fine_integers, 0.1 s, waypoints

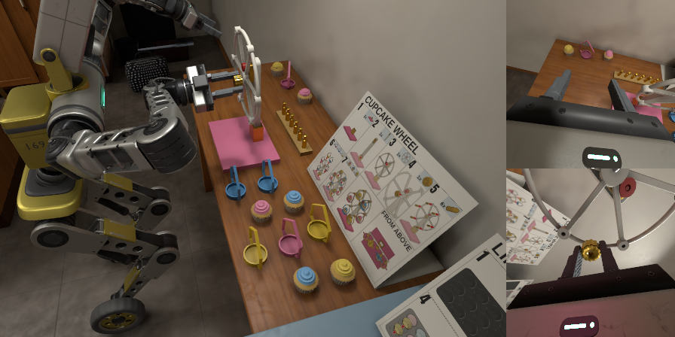R 463 -116 305, 100 -1 4, -2 83 55, 32. L 484 255 300, 81 8 -58, 5 -100 -7, 70. Base. Camera 274 -897 768, 21 69 -70, 96 -29 0
46332,-11603,30462,4510,14857,4595,3185,48393,25534,30003,-27206,-150,-13936,6971,0,0,0

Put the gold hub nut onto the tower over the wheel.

44885,-5243,27396,4487,14747,4741,2195,48416,25520,30045,-27206,-143,-13951,6971,1,6,2
